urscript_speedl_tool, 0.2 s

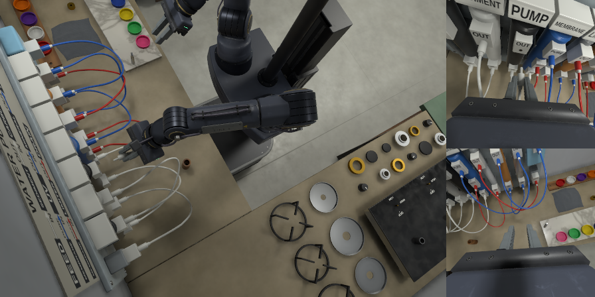R -40 897 622, -57 77 -30, -37 9 92, 26. L -113 954 247, -62 76 -20, -49 -17 85, 14. Base. Camera 2087, 18 94 28, 98 -18 0

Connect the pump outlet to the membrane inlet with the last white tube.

speedl(in_tool([0.000, 0.000, 0.000, 0.00, 0.00, 0.00]), a=5) # right
rq_move(195) # right
speedl(in_tool([0.051, -0.012, 0.046, -0.02, -0.01, 0.03]), a=5) # left
rq_move(255) # left
set_base([0.000, 0.000, 0.00])
